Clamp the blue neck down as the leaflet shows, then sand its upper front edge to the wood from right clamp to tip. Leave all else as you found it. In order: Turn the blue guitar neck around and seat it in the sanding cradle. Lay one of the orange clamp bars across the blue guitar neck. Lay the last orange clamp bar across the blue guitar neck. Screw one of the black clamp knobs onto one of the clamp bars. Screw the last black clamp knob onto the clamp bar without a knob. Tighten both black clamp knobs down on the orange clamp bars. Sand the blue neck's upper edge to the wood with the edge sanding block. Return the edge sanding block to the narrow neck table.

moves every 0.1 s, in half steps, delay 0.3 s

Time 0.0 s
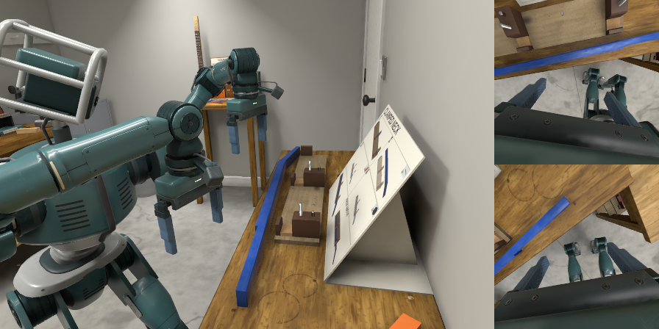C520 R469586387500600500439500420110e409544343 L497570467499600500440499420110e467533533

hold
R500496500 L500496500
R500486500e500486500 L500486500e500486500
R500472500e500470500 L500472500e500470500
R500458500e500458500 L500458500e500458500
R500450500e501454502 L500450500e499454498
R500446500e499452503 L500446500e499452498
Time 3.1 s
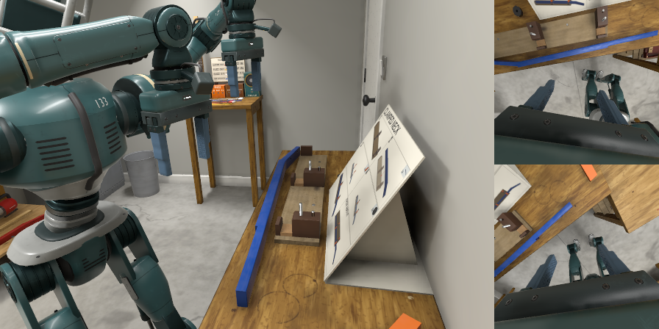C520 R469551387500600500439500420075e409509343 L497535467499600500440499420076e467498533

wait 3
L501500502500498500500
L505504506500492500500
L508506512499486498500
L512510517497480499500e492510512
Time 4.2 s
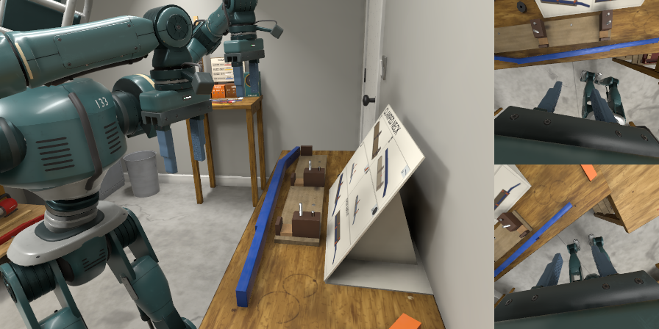C520 R469551387500600500439500420056e409509343 L498536469500600499447499415054e466500535

L521534537498454501500e489528525
L521538537496450502500e490532526
L521544537496448502500
L520550535497448503500
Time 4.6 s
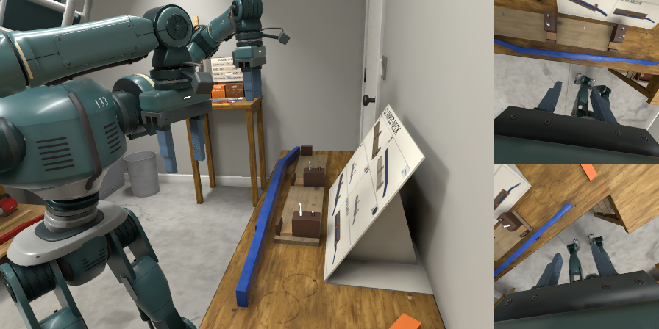C520 R469551387500600501439500420056e409509343 L503542476501600497474497403054e464505541

L517556532495446504500e495544522
L515558528495446504500e500550520
L514562522496446506500e502550519
L511566515499446507500e508548512
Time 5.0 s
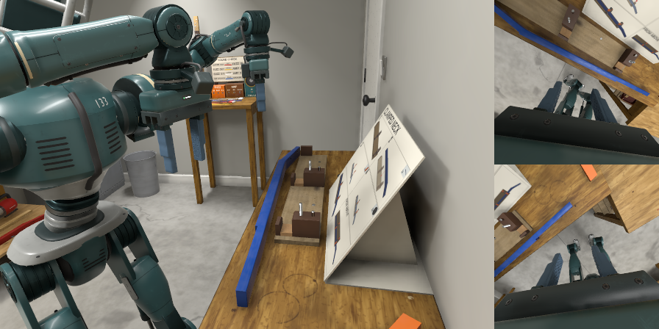C520 R469551387500600500439500420056e409509343 L507550483500600495507495400054e462511544

L508568507499448507500e509548509
L507566501499452507500e511548506
L506566495501454506500e516546502
L503564488502456505500e519544498
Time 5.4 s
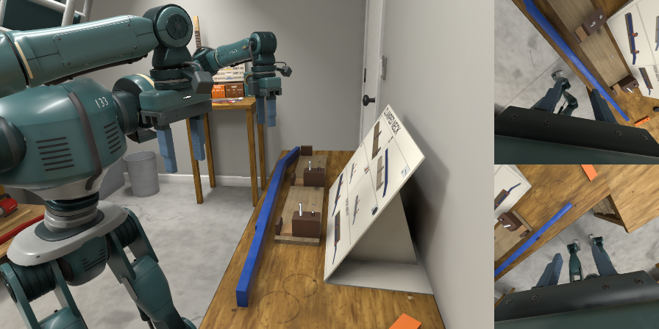C520 R469550387500600500439500420056e409509343 L509563487498600492545494411054e462521548

L501560482502460505500e518538496
L500556480502462505500e519532494
L499552478503464503500e522530490
L498548477503468503500e522528490
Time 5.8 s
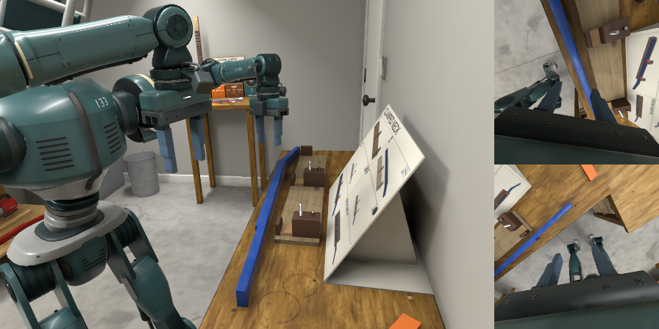C520 R469550387500600500439500420056e409509343 L511577486496600492572497431054e465531549

L497544475504470500500e520522491
L498538477504472500500e519518489
L497532479504476500500e519514489
L498528481504480498500e517512490
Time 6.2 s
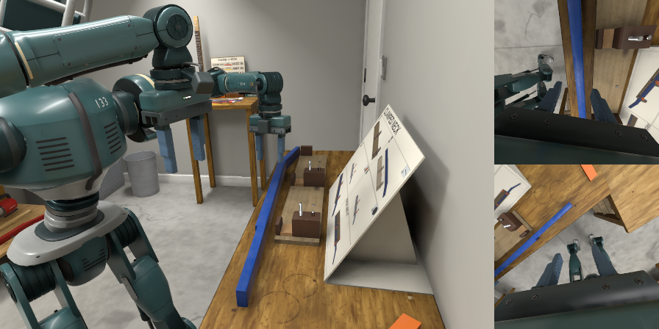C520 R469551387500600500439500420056e409509343 L510588481496600494587501451054e470537547

L498524481504482498500
L498520486504484498500
L500516489504488498500
L499512492503490497500
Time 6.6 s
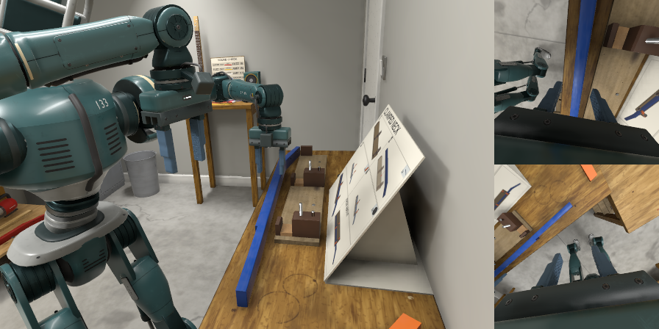C520 R469551387500600500439500420056e409509343 L510595477497600497595502468054e474540545

L499508494501492497500
L500506496502496499500
hold
L500500500500500500500
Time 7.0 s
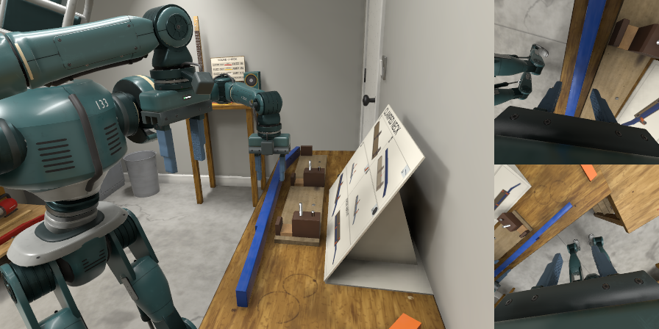C520 R469551387500600500439500420056e409509343 L510599474499600499597501477054e476541543

L500500500
hold
hold
L500510500
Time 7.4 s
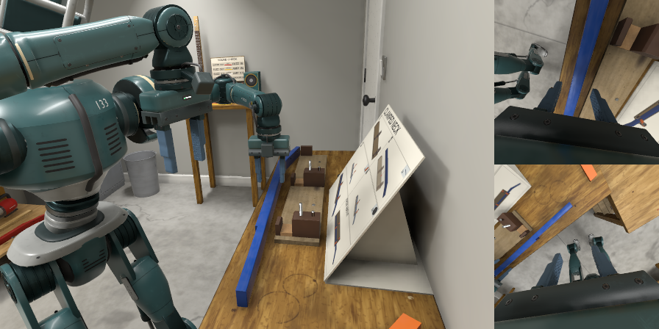C520 R469551387500600500439500420056e409509343 L510600474500600500598500479054e477542542

L502528499
L504544498502502499500
L502550499
L500546500
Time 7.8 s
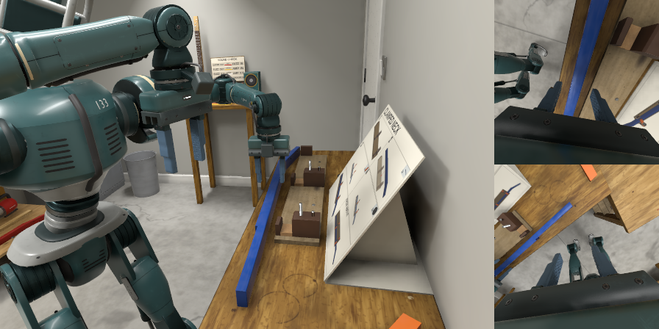C520 R469551387500600500439500420056e409509343 L510601473500600500598500479054e477542542

L500536500
L500522500
hold
L500502500
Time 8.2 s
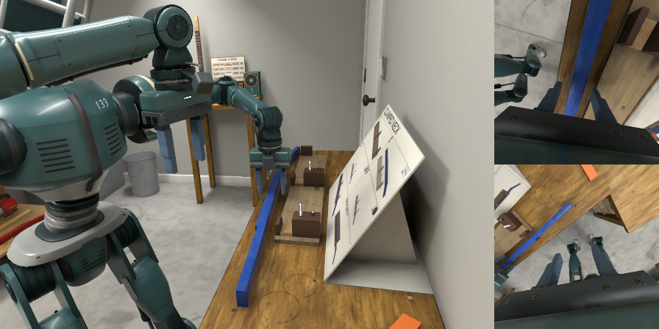C520 R469551387500600500439500420056e409509343 L510610473500600500598500478054e478543541

L500500500500500500460
L500500500500500500460
L500500500500500500460
L500500500500500500460
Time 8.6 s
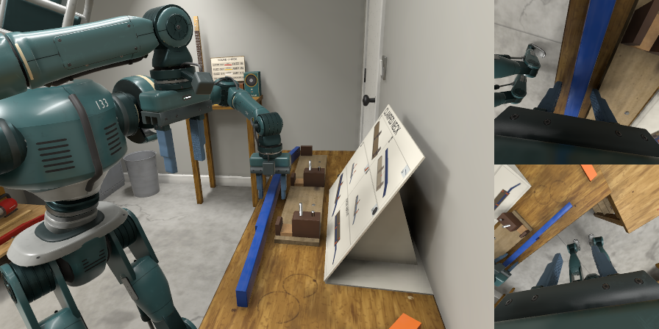C520 R469551387500600500439500420056e409509343 L510613473500600500598500478054e478543541

L500500500500500500466
hold
hold
hold
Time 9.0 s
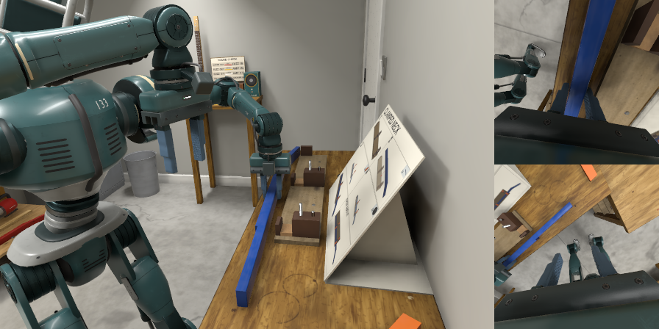C520 R469551387500600500439500420056e409509343 L510613473500600500598500478026e478543541

L500480500
L500458500
L502434499
L499422503
L499418513
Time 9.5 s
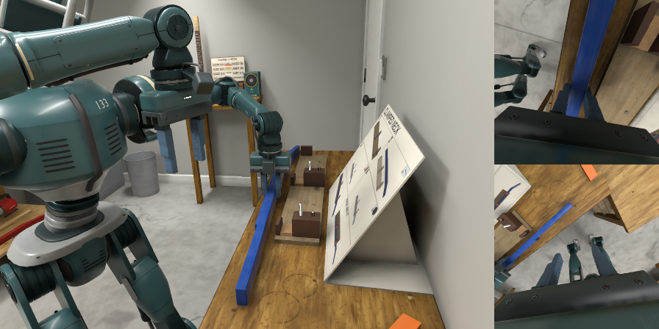C520 R469551387500600500439500420056e409509343 L510609473500600500598500478026e478543541

L499422531500496500500
L499434562500490500500
L499448586500484500500
L502458600500482500500e426486545
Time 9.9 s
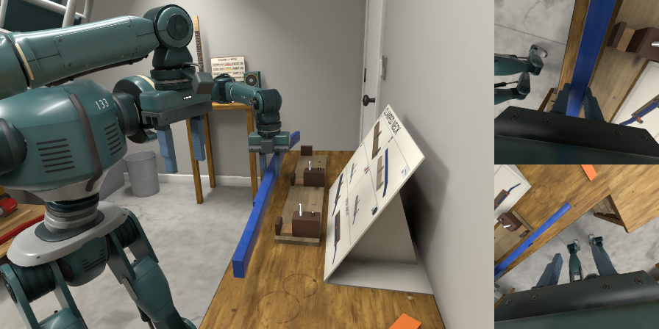C520 R469551387500600500439500420056e409509343 L510595475500600500598500478025e476541543

L501462603502480499500
L501464603502480499500
L500464601502482499500
L499470586502486499500
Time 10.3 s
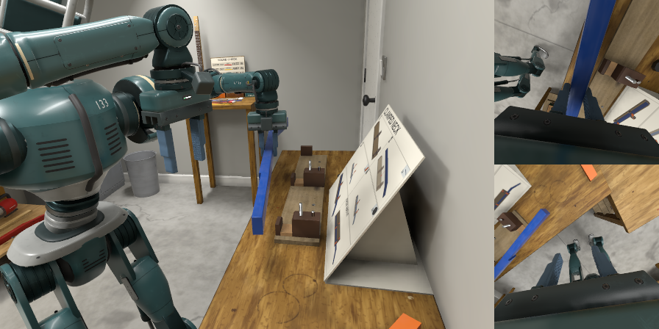C520 R469551387500600500439500420056e409509343 L510584496500600499600500490025e460537553

L498476564502488499500
L500486533
L500492511
hold
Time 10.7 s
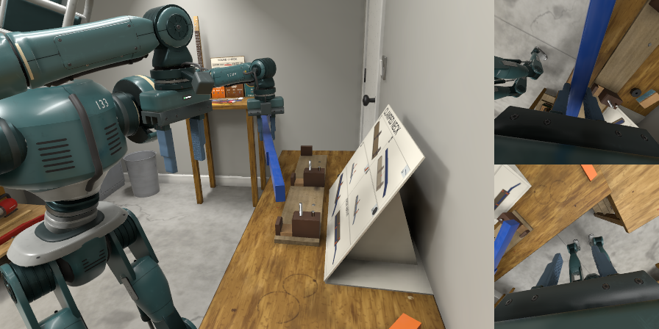C520 R469551387500600500439500420056e409509343 L510579513500600500600500500025e450535556

hold
L501498517500498500500
L501496537500496500500
L501496556500492500500
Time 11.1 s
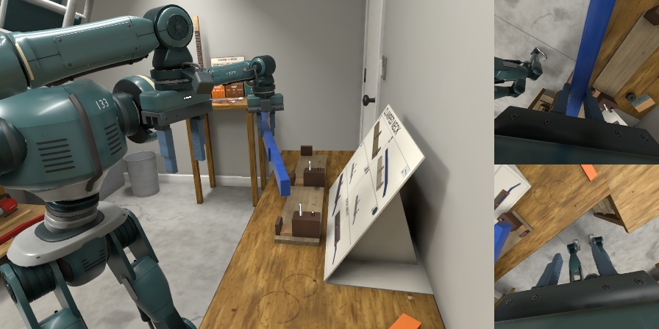C520 R469551387500600500439500420056e409509343 L510578515500600500600500502025e448535557

L503494569500490500500
L503494584502488499500e472504506
L504494595502486499500e468500506
L501496603502484499500e471498504
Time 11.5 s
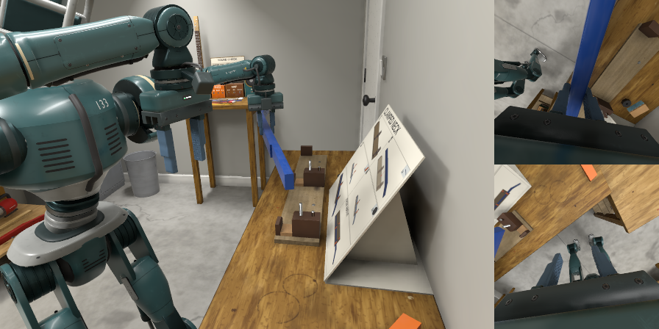C520 R469551387500600500439500420056e409509343 L511578524500600500600500505025e444534558

L499496608502482499500
L497494614502480499500
L493494615502478499500
L488494613502476499500
